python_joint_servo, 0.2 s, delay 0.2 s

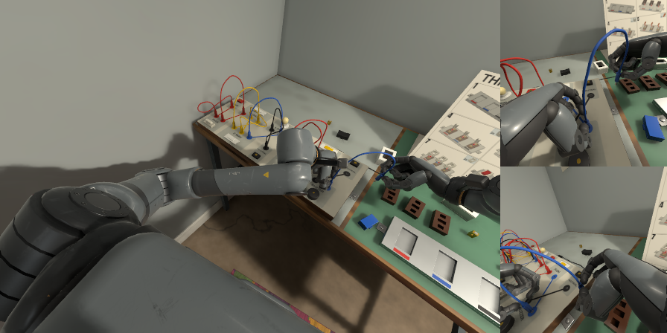R joints 62 84 -75 113 133 -18 12, 560 -145 896, -16 75 -64, 98 21 1, 0, tips 17 34 108, 25 55 109, 6 45 63, -14 42 57. L joints 28 36 -48 127 24 -76 79, 493 -24 874, -7 -45 -89, -100 3 6, 6, tips 17 -30 108, 25 -61 108, 6 -44 69, -13 -42 61. Torso joints 581. Base. Head 28 52. Camera 117 35 1333, 54 29 -79, 47 -88 0
right.servo_j([1.078, 1.469, -1.317, 1.978, 2.324, -0.310, 0.212])
right.gripper.move(0.000)
right.move_thumb(0.017, 0.034, 0.108)
right.move_index(0.025, 0.055, 0.109)
right.move_middle(0.006, 0.045, 0.063)
right.move_ring(-0.014, 0.042, 0.057)
left.servo_j([0.491, 0.628, -0.838, 2.223, 0.419, -1.323, 1.379])
left.gripper.move(0.006)
left.move_thumb(0.017, -0.030, 0.108)
left.move_index(0.025, -0.061, 0.108)
left.move_middle(0.006, -0.044, 0.069)
left.move_ring(-0.013, -0.042, 0.061)
torso.move(0.581)
base.move(0.000, 0.000, 0.000)
head.move(0.490, 0.908)

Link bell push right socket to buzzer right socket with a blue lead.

right.servo_j([1.079, 1.470, -1.318, 1.980, 2.323, -0.310, 0.213])
right.move_thumb(0.019, 0.041, 0.105)
right.move_index(0.024, 0.050, 0.106)
right.move_middle(0.006, 0.045, 0.064)
right.move_ring(-0.013, 0.042, 0.057)
left.servo_j([0.651, 0.595, -0.955, 2.204, 0.348, -1.543, 1.387])
left.gripper.move(0.005)
left.move_thumb(0.017, -0.030, 0.107)
left.move_index(0.025, -0.062, 0.109)
left.move_middle(0.006, -0.044, 0.074)
left.move_ring(-0.013, -0.041, 0.066)
